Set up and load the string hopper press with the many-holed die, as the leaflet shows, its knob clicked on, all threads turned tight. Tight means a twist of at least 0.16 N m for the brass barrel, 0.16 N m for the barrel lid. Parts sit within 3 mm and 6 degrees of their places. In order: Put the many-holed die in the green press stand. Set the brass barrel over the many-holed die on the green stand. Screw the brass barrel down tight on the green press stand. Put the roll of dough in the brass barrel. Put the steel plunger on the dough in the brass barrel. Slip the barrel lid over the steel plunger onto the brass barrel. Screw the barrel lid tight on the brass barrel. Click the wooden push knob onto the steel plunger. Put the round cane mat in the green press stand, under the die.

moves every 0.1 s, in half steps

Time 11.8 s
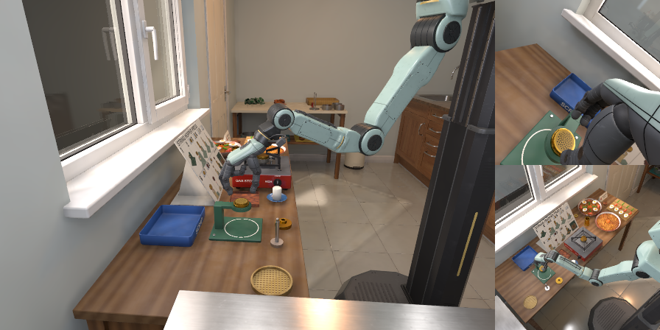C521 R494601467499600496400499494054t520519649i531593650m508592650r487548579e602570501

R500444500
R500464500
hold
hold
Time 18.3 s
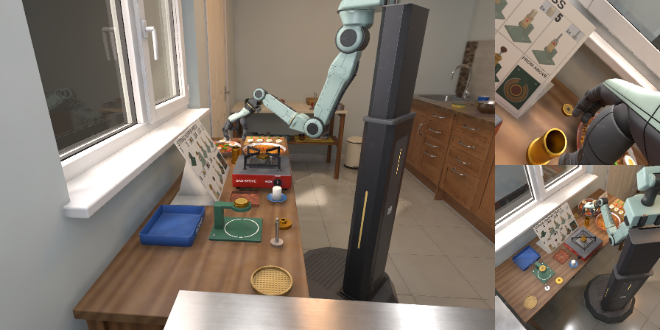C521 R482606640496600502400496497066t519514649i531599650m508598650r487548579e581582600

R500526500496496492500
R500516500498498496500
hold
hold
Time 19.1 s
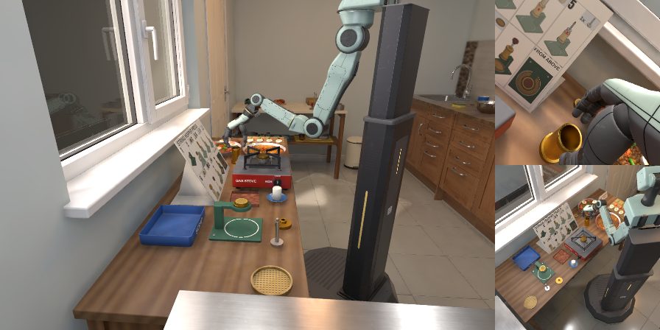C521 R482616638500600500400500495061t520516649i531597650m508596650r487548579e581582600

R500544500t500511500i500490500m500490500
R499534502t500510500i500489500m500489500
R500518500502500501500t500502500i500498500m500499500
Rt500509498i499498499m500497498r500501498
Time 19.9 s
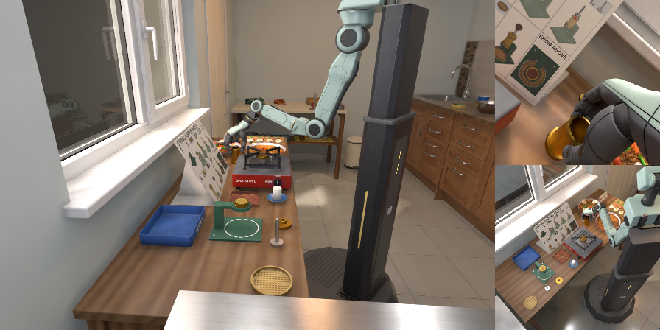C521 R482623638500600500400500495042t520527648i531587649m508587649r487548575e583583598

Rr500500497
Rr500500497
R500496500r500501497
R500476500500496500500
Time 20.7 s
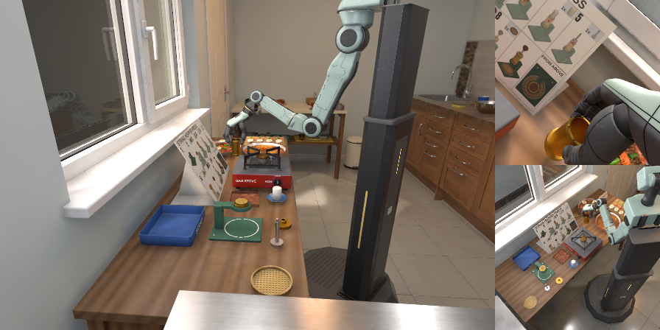C521 R482608635499600500401499484041t519526648i531587650m507587650r487550569e579581601

R493418438498470499500
R490432421500468497500
R491446411498468499500
R488458402498468499500
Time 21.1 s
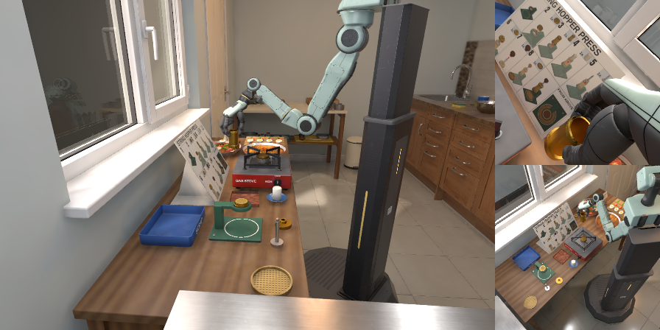C521 R480593619500600500408500461041t519526648i531587650m507587650r487552568e572579601

R489470397500470500500
R489480395498470499500
R489486395497470500500
R490490396497470500500
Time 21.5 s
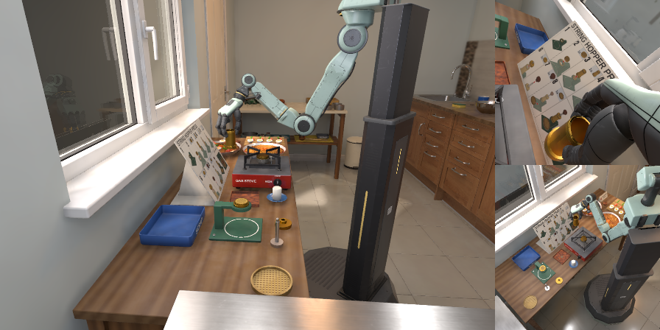C521 R477588596500600501419500441041t519526648i531587650m507587650r487552568e567578596

R493494395498470499500
R493494395499468502500
R496494395499468502500
R500494396497470500500
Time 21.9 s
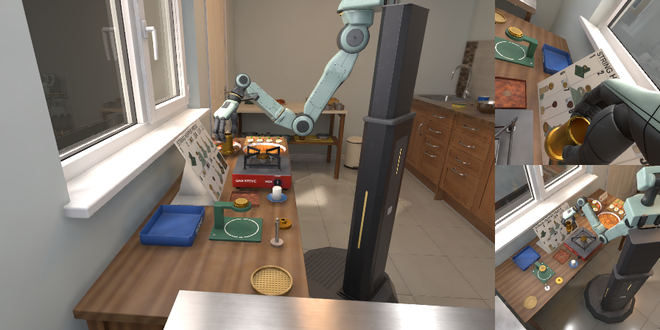C521 R475588573500600501436501423041t519526648i531587650m507587650r487552568e562576589

R503494396497470500500
R506494395498470499500
R507494397500470500500
R510494396499470502500
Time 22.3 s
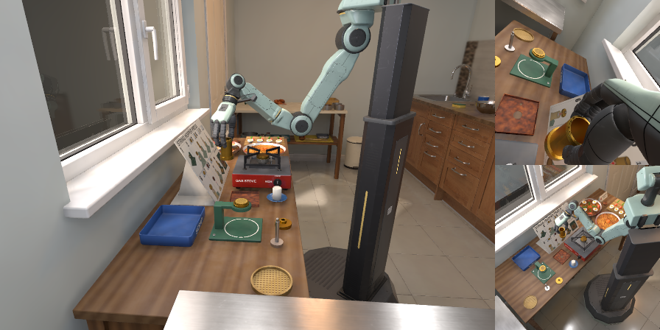C521 R476587549500600501456501410041t519526648i531587650m507587650r487552568e558574581

R513494396497470500500
R516494398497470500500
R519494398497470500500
R521492399497472500500
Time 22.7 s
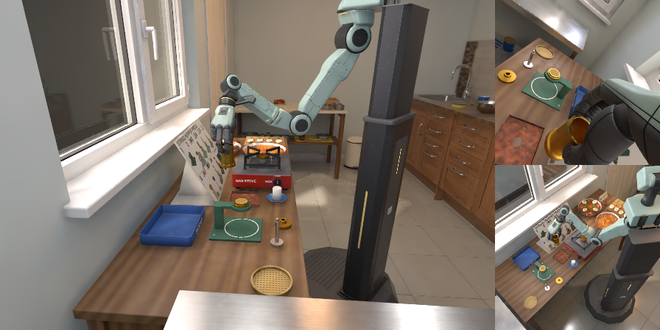C521 R479586526500600500478500402041t519526648i531587650m507587650r487552568e554571571

R523494399500470500500
R525494400500470500500
R528494400497470500500
R529494401497470500500
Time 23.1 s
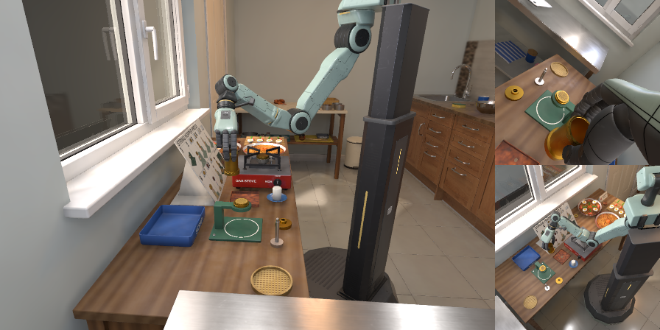C521 R484585503500600500501500400041t519526648i531587650m507587650r487552568e550567560

R529496401500470500500
R529498401500470500500
R528502403497472500500
R526508409497472500500
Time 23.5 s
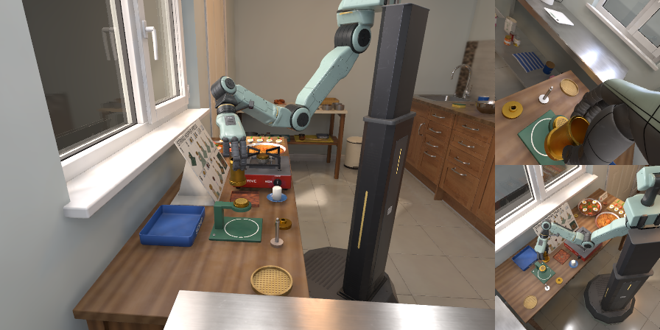C521 R490586481500600501524501403041t519526648i531587650m507587650r487552568e547560548

R523514419497474500500
R516524444497482500500
R508530473499490502500
R502518494
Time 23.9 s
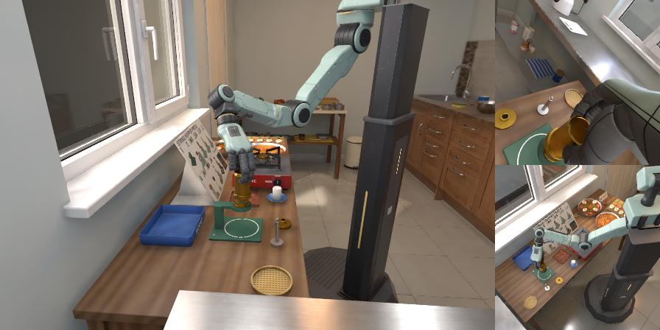C521 R494591467500600500539500408041t519526648i531587650m507587650r487552568e546555540

R502504501
hold
hold
R496508502497500500500
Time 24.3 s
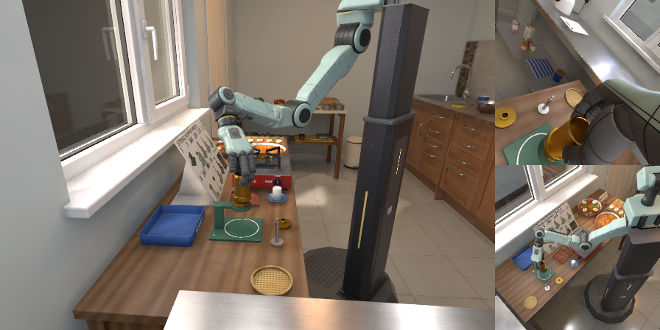C521 R494592467500600500539500408041t519526648i531587650m507587650r487552568e547555540

R493518505
R496516505
R499508502
R500506500
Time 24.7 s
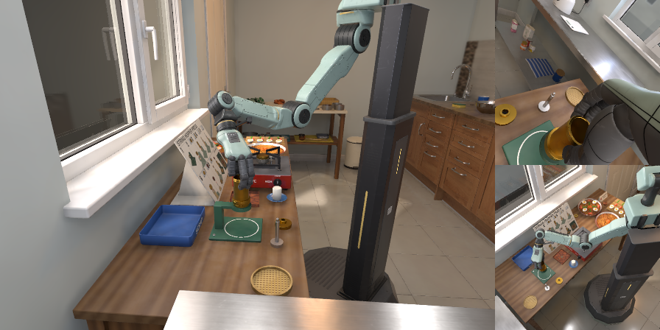C521 R493596468500600499539499408041t519526648i531587650m507587650r487552568e547556541

R500506500
hold
hold
R502504501500524500500
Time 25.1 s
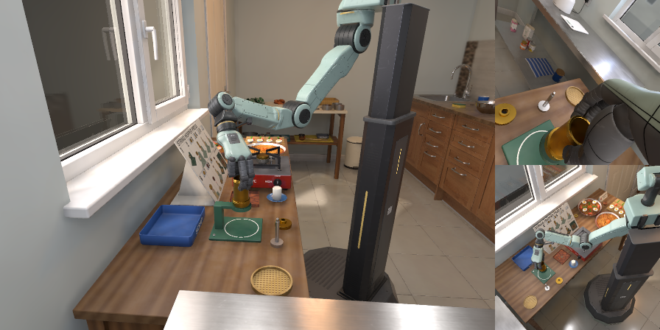C521 R493596467500600499539499408041t519526648i531587650m507587650r487552568e547556541

R502504501500550500500
R502502501500566500500
R502504501500574500500
R500504500500576500500
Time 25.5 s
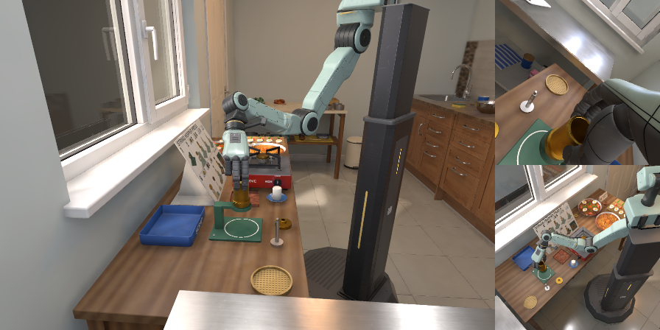C521 R493596467499600499493499400041t519526648i531587650m507587650r487552568e557566546

R500502500500574500500
R502502501500572500500
R500504500500572500500
R500502500502570501500
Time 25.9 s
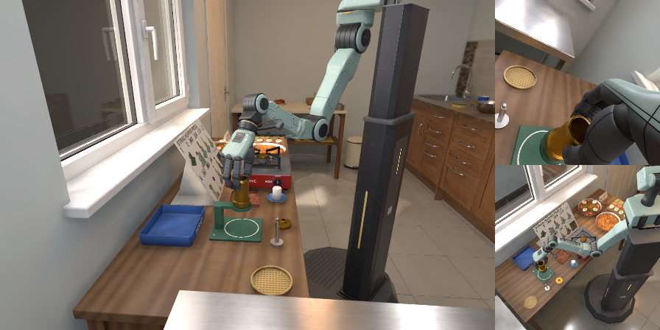C521 R493596467500600499441499419041t519526648i531586650m507586650r487552568e567572547

R500502500502570501500
R500502500502572501500
R499502502502572501500
R499502502500570500500
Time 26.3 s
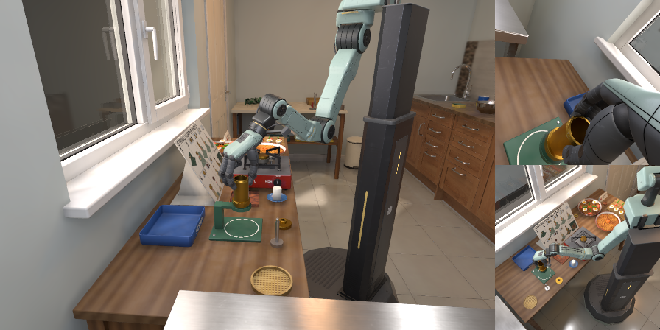C521 R493596467499600500408499462041t520526648i531587650m507586650r487552568e573572543

R499502502500572500500
R499502502502574501500
R500502500502576501500
R499502502502578501500
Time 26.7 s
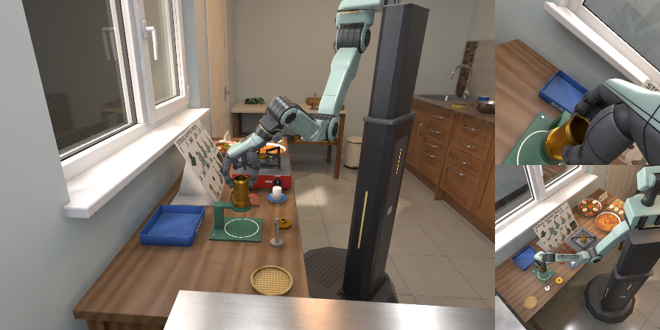C521 R494596467499600500402499518041t520526648i531587650m507586650r487552568e572567532

R499502502501578498500t500524494m501488496r500500499
R499502502501574498500
R499502502500566500500
R499502502500550500500t501515497i499493499m500493498
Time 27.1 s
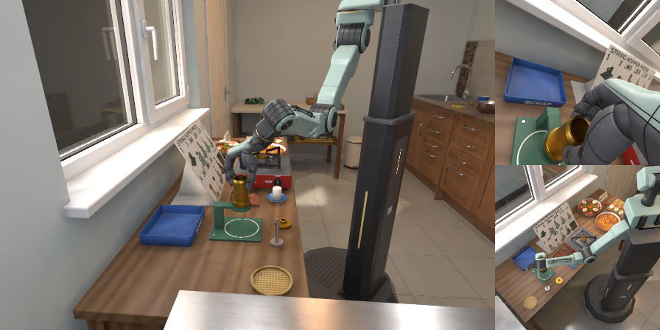C521 R493596467499600501427499568041t519526648i531586649m509586649r487552567e566554520

R499502502501526498500t501503500i500499500m499499500
Rt501500500i500501500m499500500r500500501
Rt501500500i500501500m500501500
R500504503500490500500t501500500i500502500m500501500
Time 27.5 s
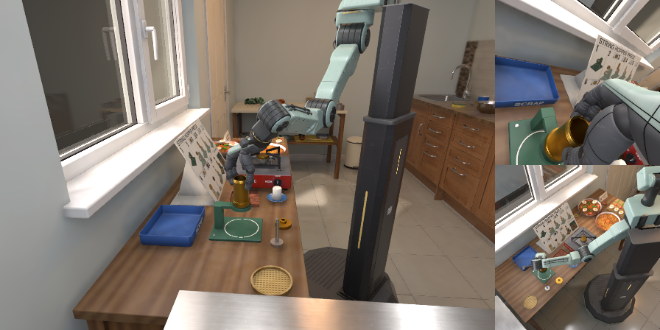C521 R493596467500600501435499576045t519523648i531587650m508587650r487552568e564550517

R500502500500468500500m500502500
R500500500500446500500t500498500i500504500m500504500
R502500501500432500500t499496500i499504500m500505500r500498504
R502500501499424502500t499496500i499504500r500499506
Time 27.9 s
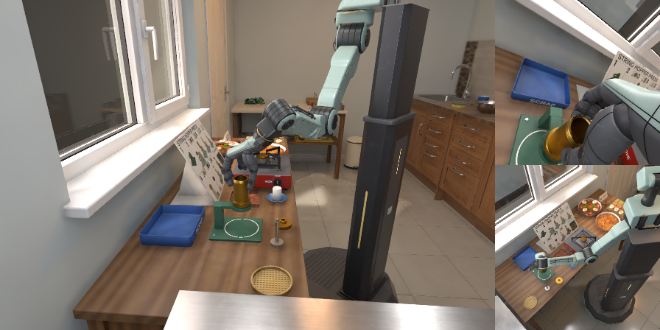C521 R493597467500600502412499548051t520521649i531591650m508591650r487551569e569560525

R500500500497420500500t500498500r500499506
R500500500498420499500m500501500r500499506
R499500502499422502500r500498505
R500500500497424500500r500499504
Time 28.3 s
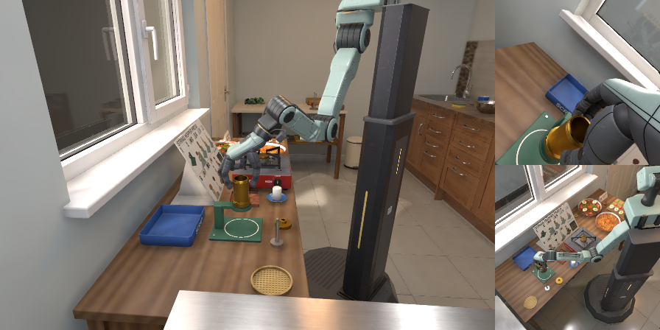C521 R493597468499600502401499489055t520519649i531593650m508593650r487549577e573570538

R500498500498426499500
R500498500498426499500
R500498500497428500500r500500501
R499500502497430500500
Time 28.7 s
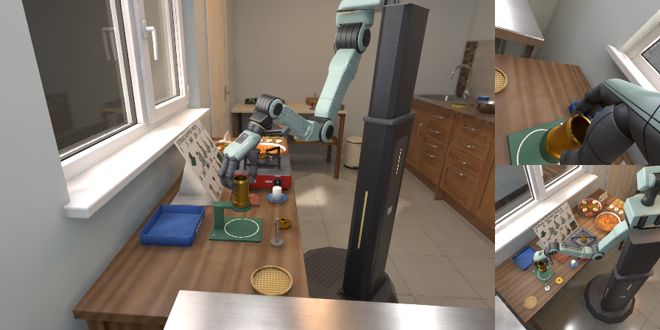C521 R493597468498600501422499437055t520519649i531593650m508593650r487549579e571573546

R499500502498430499500
R498498499498428499500
R498498499498428499500
R498498499500426497500
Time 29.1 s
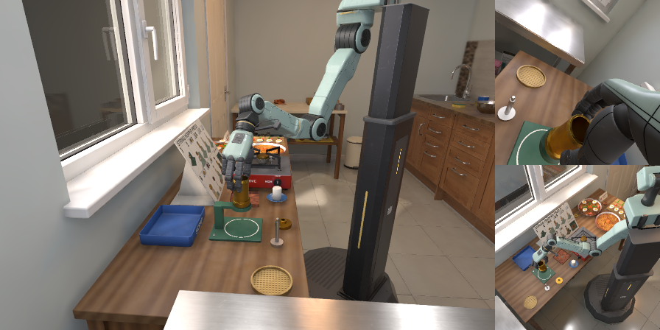C521 R493597468498600500467499406055t520519649i531593650m508593650r487549580e563570548

R500498500500426497500
R499498502500426497500
R498498499500426497500
R498496499500426497500
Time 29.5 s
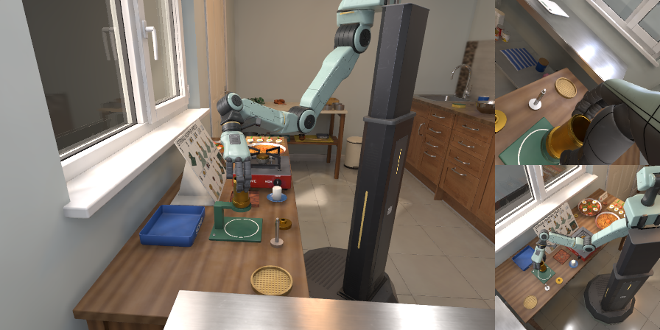C521 R493597468499600499524500403055t520519649i531593650m508593650r487549580e551560543

R500498500498434499500
R500498500498444499500
R500498500501448498500
R500496500500450500500t500501500m500499500
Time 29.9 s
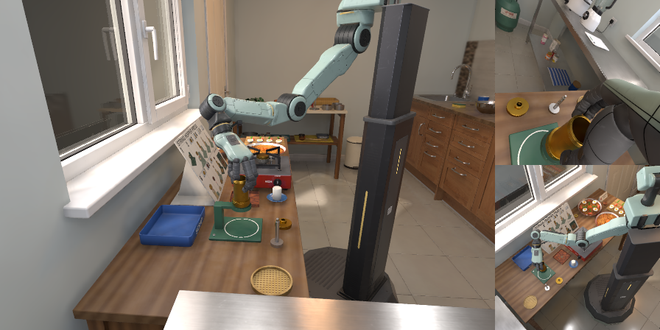C521 R493597468500600499565499424055t520519649i531593650m508593650r487549580e540546536

R500498500500456500500t500505500i500496500m500496500
R500498500500464500500t500508500i500493500m500492500
R500498500500468500500t500505500i500491500m500495500
R500500500500476500500t500504500i500496500m500495500
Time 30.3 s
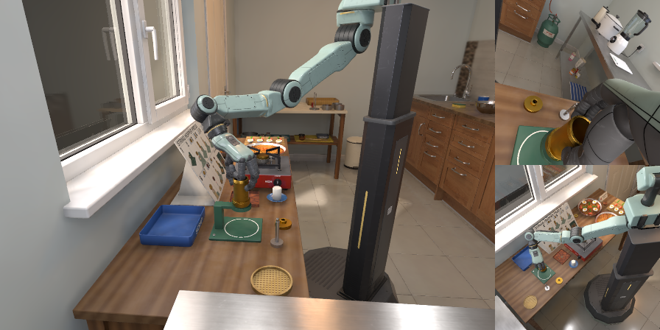C521 R493597468501600498585499447045t520524649i531587650m508588650r487549580e534532530

R500498500502488501500i500499500m500498500
Rt500513497i499496499m500494498r500500497
R499500502500500500500t501523495i499491498m500490497r500500496
Rt501525494i499489498m500488496
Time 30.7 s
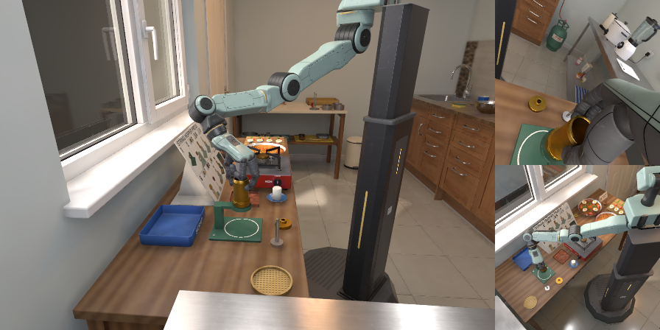C521 R493597468501600499588499452042t520526648i530587650m508587650r487549577e532528528

Rt501525494i499487498m500486496r500500497
R500500500500506500500t501524494r500500497
R500500500500520500500i499488497m499487496r500500497
R499500502500530500500r500500497
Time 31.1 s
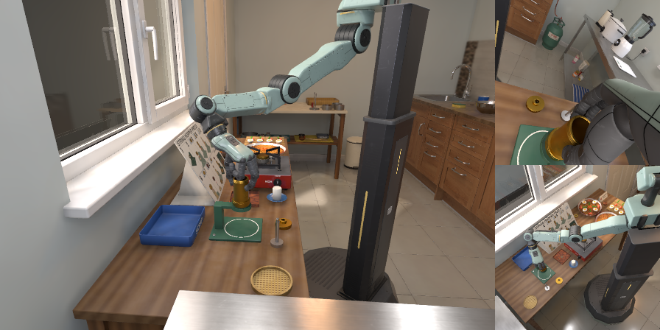C521 R493597467501600499584499446041t520526648i531586650m508587650r487549573e534532530

R499500502500534500500t502523494r500501497
R500500500500542500500
R500498500500548500500i498489498r500501497
R502498501500552500500
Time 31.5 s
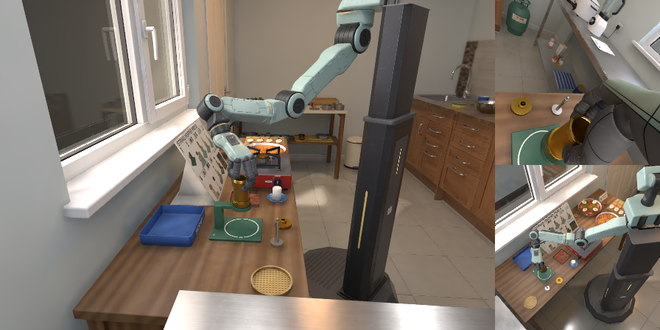C521 R493597468501600499563499422041t520526648i531586650m508587650r487550570e540547537

R502500501499554502500
R500500500499562502500t501522495r500502498
R500498500500570500500
R500498500500572500500
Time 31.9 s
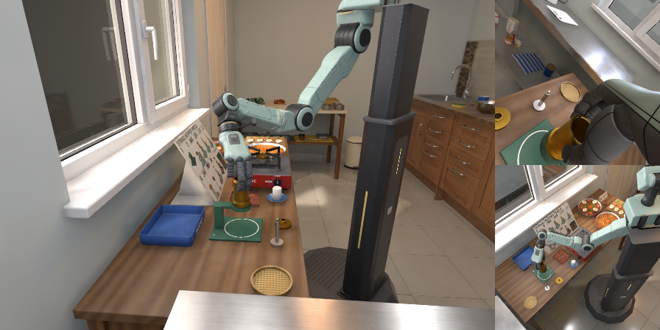C521 R493597468500600499520499402041t520526648i531586650m507587650r487552567e551561544

R500500500500574500500
R500498500500574500500
R499498502500574500500
R499500502502572501500
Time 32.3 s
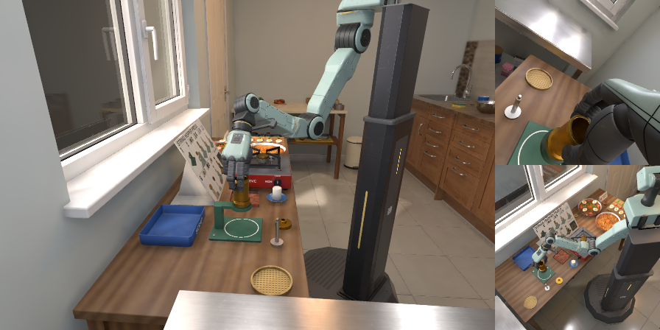C521 R493597467500600499463499407041t521526648i531586650m507587650r487552567e563570548

R500498500502572501500
R499498502500572500500
R499498502500570500500
R499498502502570501500
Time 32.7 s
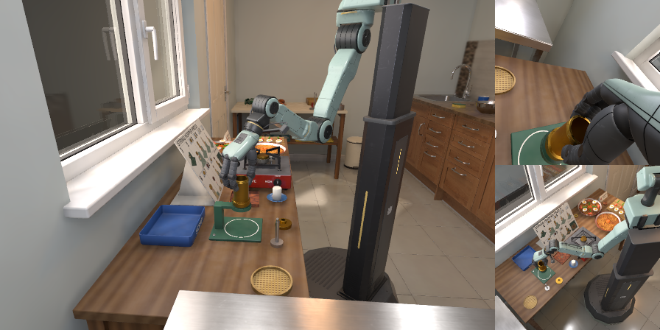C521 R493597467500600499420499440041t521526649i531586650m507586650r487552567e571573546

R499498502502570501500t499523495m500489497
R499498502502572501500
R499498502502574501500
R499498502502576501500
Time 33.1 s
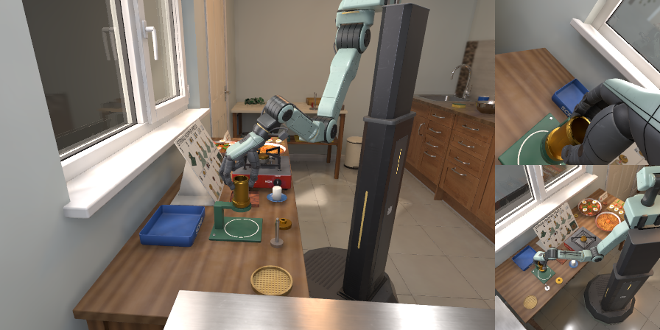C521 R493597467499600500400499491042t520526649i531586650m508586650r487552567e573570538

R499498502502578501500
R498498503501580498500
R499498502501580498500
R500498503502570501500
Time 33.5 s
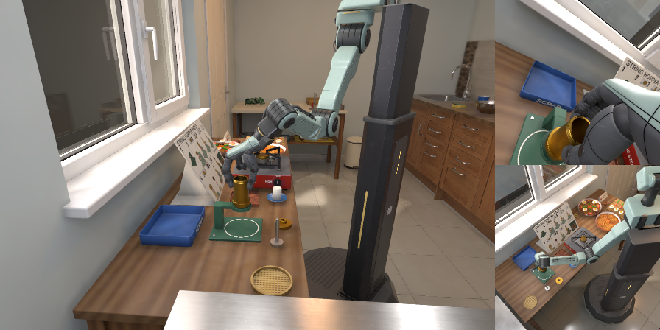C521 R493597467500600501414499550042t520525649i531586650m508586650r487552567e569560524

R500498503502556501500t500519496i499492498m500491497
R499498504500534500500t500507499i500497499m500497499
Rt500499500i500501500m500501500
hold
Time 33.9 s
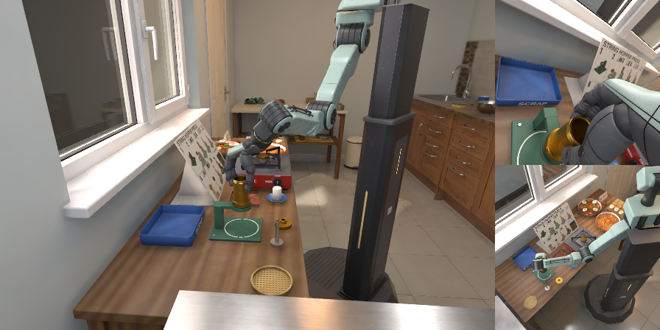C521 R493597467499600501431499572044t520523649i531586650m508586650r487552567e565552518

R502500501i500501500m500501500
R502502501501478498500t500501500i500501500m500501500
R500502500501454498500t500499500i500503500m500503500
R502500501498436499500t500495500i500506500m500506500r500499503
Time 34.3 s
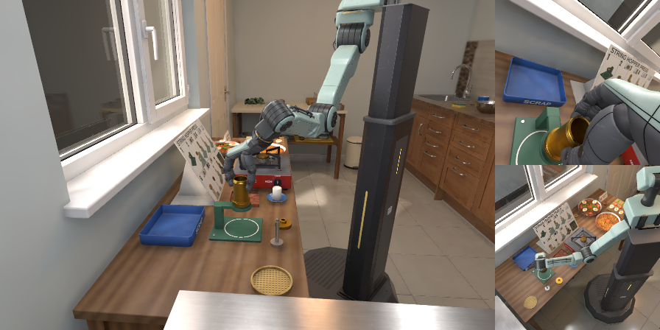C521 R493597467500600502420499559047t520522649i531588650m508588650r487552567e568557522

R502500501497424500500t499495499r500498506
R500500503499420502500t499497499r500499506
R502500501500422500500t499500500r500499507
R500500500500422500500t500501500r500499506
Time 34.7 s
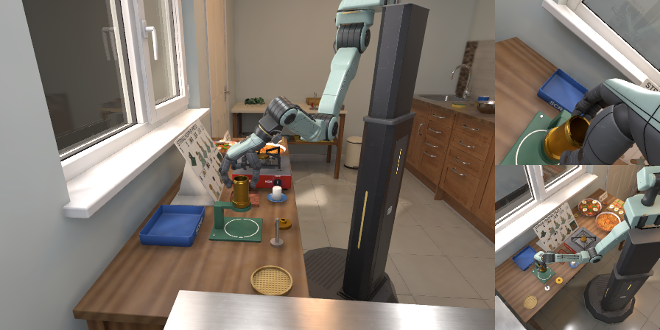C521 R493597468499600502400499504056t519518648i531593650m508593650r487550574e573568535

R500500500497424500500r500498505
R500500500497426500500t500501500r500499503
R499500502498428499500
R500500500498430499500
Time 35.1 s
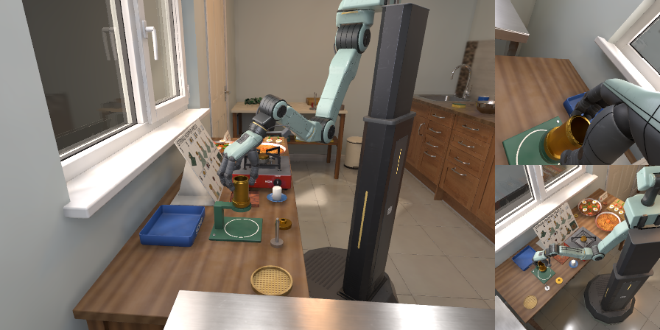C521 R493597468499600501414499449055t519519649i531593650m508593650r487549579e572573544

R500500500498430499500
R500500500498430499500
R500500500498430499500
R499500502498428499500
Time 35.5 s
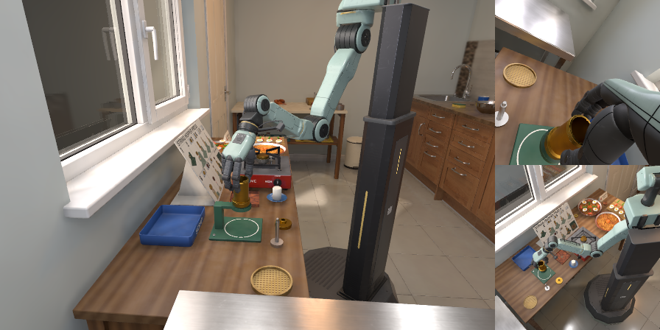C521 R493597468498600500453500412055t519519649i531593650m508593650r487549579e566571547

R499498502497426498500
R498498499500426497500
R498500499500426497500
R500498500500426497500
